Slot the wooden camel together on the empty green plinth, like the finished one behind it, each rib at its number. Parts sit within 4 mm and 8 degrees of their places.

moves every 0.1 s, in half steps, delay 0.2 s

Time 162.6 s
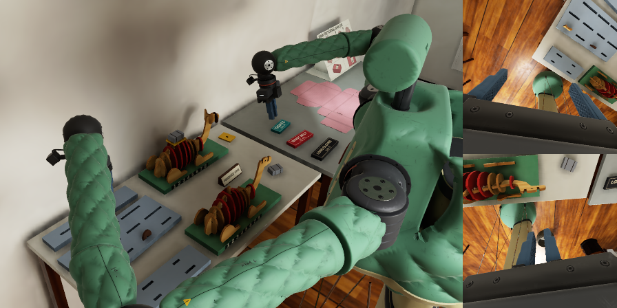C536 R546721620524596486549500587016e651659669 L419694461500600500533500595110e467656344

hold
hold
hold
hold
hold
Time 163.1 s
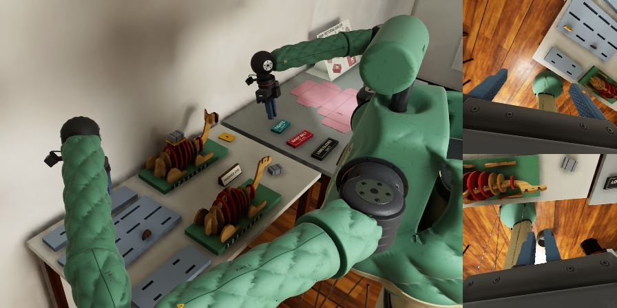C536 R546721620524596486549500587016e653658668 L419694461500600500533500595110e467656345

hold
R484504483500500500514
R469514470500502500500
R444530451500506502500
R424538437502510502500
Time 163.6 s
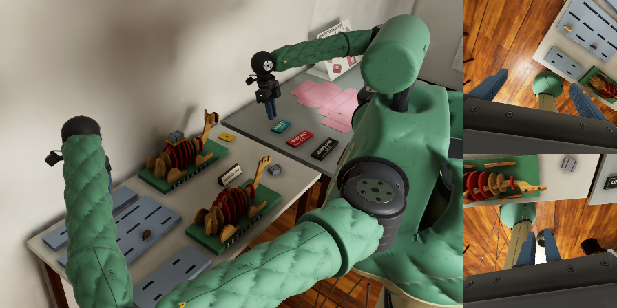C536 R544722618524596486549500587018e647660670 L419694461500600500532500595110e467656345

R410546426502516502500
R405546423503522503500 L502498498
R404548421503530505500e370558498
R408546420503534505500e377552493
R409544422504538507500
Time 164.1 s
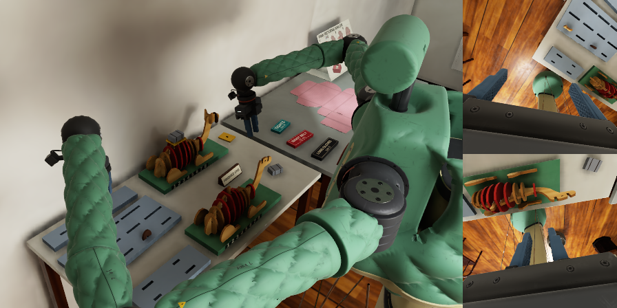C536 R524733604522596485559499581030e624672672 L418694461500600500533500595110e466656345

R407544423506538507500
R405548423505540505500
R405548423505540505500
R406548427507540505500
R403548425507540505500e383550455
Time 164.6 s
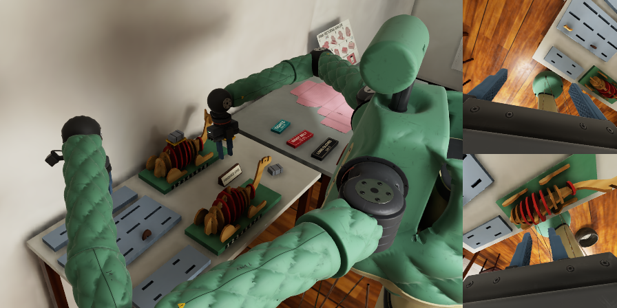C536 R497747582512598483584499554030e588688666 L419694461500600500533500595110e467656345

R406546427507540505500
R408546428507540505500
R408546428507540505500
R406548427507540505500
R406546429507538503500
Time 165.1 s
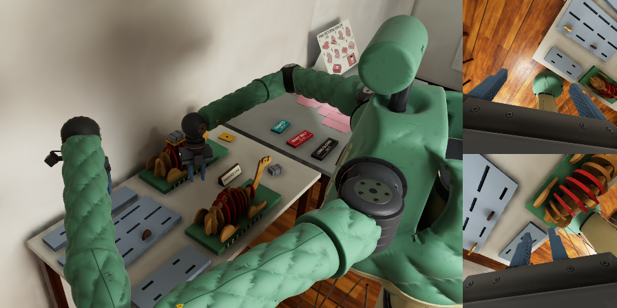C536 R471760562504599486598499521030e560701653 L419694461500600500533500595110e467656344

R406548429507540503500
R407548431507540503500
R407548431508540500500
R409546434508538500500
R408546430506540501500
